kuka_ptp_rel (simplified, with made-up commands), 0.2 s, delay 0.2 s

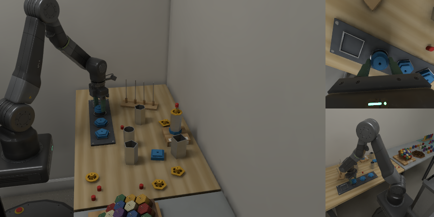R joints -45 35 101 0 44 15, 401 254 851, 0 -1 -100, 51 -86 0, 52. Torso joints 410. Base. Camera 391 -1177 1672, 20 84 -50, 98 -21 4

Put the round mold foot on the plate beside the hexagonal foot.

PTP_REL {A1 -0.04, A2 0.59, A3 0.22, A4 0.00, A5 -0.81, A6 0.05}
GRIP(48.4)
